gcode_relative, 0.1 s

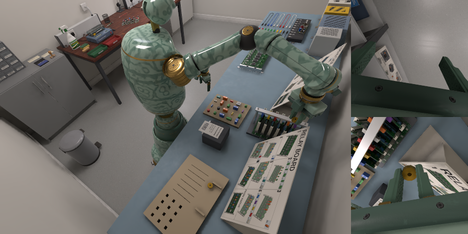R 381 -640 1078, -1 0 -100, -11 -99 0, 22. L 398 105 706, 0 0 -100, 0 100 0, 110. Base. Camera -166 -869 1697, 16 62 -77, 89 -42 -15

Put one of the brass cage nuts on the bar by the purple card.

T1 G91 G1 X23.3 Y0.3 Z-0.3 A0.0 B0.2 C7.2 S0.0
